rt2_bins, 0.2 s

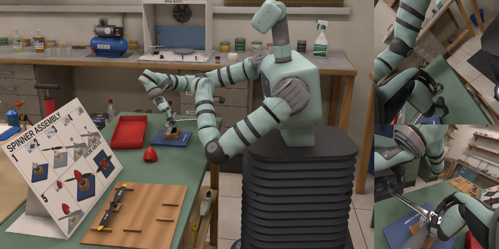R 494 -64 87, -40 -5 -92, -15 99 1, 2, tips 17 29 88, 16 49 90, 5 38 53. L 352 -85 77, 0 -1 -100, 4 100 -1, 17, tips 14 -19 90, 14 -60 92, 5 -37 62. Base. Camera 415 1499 683, 1 -93 -36, -100 -1 -1

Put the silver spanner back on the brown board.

0 128 128 128 128 128 128 255 128 128 128 128 128 128 128 128 128 142 128 131 128 128 144 203 128 128 128 128 128 128 128 128 128 128 128 128
